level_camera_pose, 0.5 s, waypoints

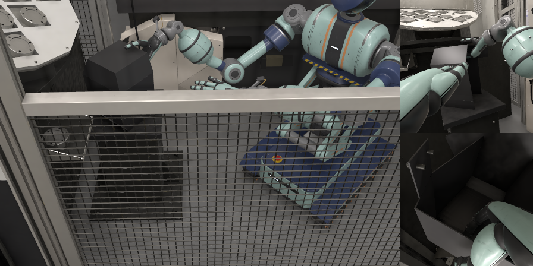R -293 993 1479, -76 -31 -58, -25 95 -17, 30, tips 15 26 125, 21 71 125, 4 70 125, -13 67 121. L 53 1123 1369, -31 76 57, 91 41 -6, 30, tips 55 -104 75, 27 -144 97, 4 -153 102, -18 -145 97. Camera 1793, -1 70 72, 100 1 0
R427748620424469442475595483030t500500500i500500500m500500500r500500500 L513781592469576557591541494030t500500500i500500500m500500500r500500500

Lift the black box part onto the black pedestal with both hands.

R429748621424469442475595483042t500492500i500506501m499507501r500510501 Li501501501
